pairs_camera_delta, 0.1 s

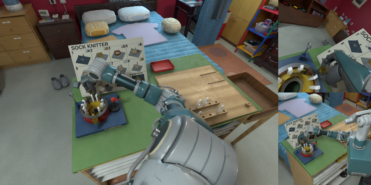R -257 -7 744, 0 67 74, -77 -48 43, 21, tips 15 27 124, 24 64 125, 6 63 125, -10 40 66, -21 39 60. Base. Head -60 48. Camera 647, 0 -67 -74

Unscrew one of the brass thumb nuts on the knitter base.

position x=+0 y=+1 z=+0 rotation rx=-0.1 ry=-17.4 rz=-19.4 grip=-17 thumb thumb_x=+2 thumb_y=+17 thumb_z=-5 index index_x=-1 index_y=-9 index_z=-2 middle middle_x=+0 middle_y=-7 middle_z=-3 ring ring_x=+0 ring_y=+0 ring_z=-2 little little_x=+0 little_y=+0 little_z=-2 | base forward=+0 left=+0 turn_left=+0.0
